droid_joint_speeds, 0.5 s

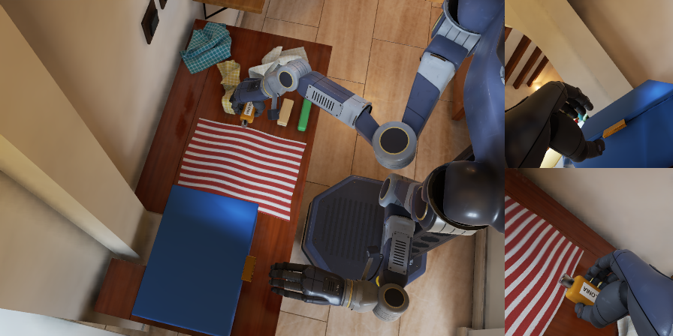R joints -68 72 101 93 -49 -49 -37, 536 -81 96, -1 1 -100, 100 -1 -1, 33, tips 15 22 124, 20 69 125, 4 69 125, -13 69 121, -28 65 109. L joints 98 -19 -14 121 81 -86 -77, 347 368 201, 77 0 -64, -64 0 -77, 50, tips 15 -14 124, 21 -79 126, 4 -80 125, -12 -80 122, -27 -82 109. Torso joints 619. Base. Camera 402 538 1233, 7 -37 -93, -97 -23 2

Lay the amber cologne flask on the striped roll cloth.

[-0.35, 0.12, 0.07, -0.18, -0.49, 0.27, 0.62, 0.81, 0.000, 0.000, 0.000, 0.000, 0.000, 0.000, 0.000, 0.000, 0.000, 0.000, 0.000, 0.000, 0.000, 0.000, 0.000, 0.00, 0.00, 0.00, 0.00, 0.00, 0.00, 0.00, 0.48, 0.000, 0.000, 0.000, 0.000, 0.000, 0.000, 0.000, 0.000, 0.000, 0.000, 0.000, 0.000, 0.000, 0.000, 0.000, 0.000, 0.000, 0.000, 0.000]
